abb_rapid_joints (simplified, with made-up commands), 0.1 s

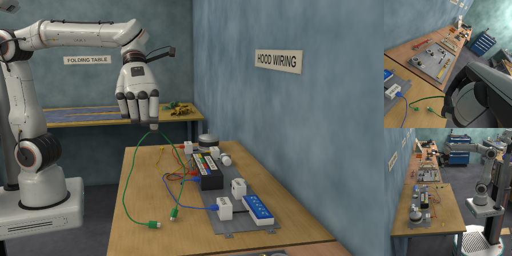R joints 31 -13 106 -58 82 51, 401 -331 260, 8 -2 -100, -13 -99 0, 0, tips 24 58 155, 26 74 157, 10 64 89, -14 61 80, -31 59 73. Torso joints 411. Base. Camera 251 -1172 483, 29 93 -24, 95 -30 -2
MoveAbsJ [31.4,-13.2,106.3,-57.7,82.3,51.3], v10, fine, tool0;
g_MoveTo 0.0;
Set_thumb [24.4,58.0,155.2];
Set_index [26.5,74.3,157.2];
Set_middle [9.5,63.9,89.4];
Set_ring [-14.5,61.0,79.5];
Set_little [-31.2,59.3,72.5];
Set_torso [411.2];
Set_base [0.0,0.0,0.0];

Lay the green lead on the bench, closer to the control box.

MoveAbsJ [27.1,-15.8,112.9,-58.8,81.5,57.4], v300, fine, tool0;
Set_thumb [27.4,76.7,144.2];
Set_index [30.4,56.5,145.2];
Set_middle [9.5,63.9,89.3];
Set_ring [-15.0,61.7,79.5];
Set_little [-30.3,58.9,73.6];
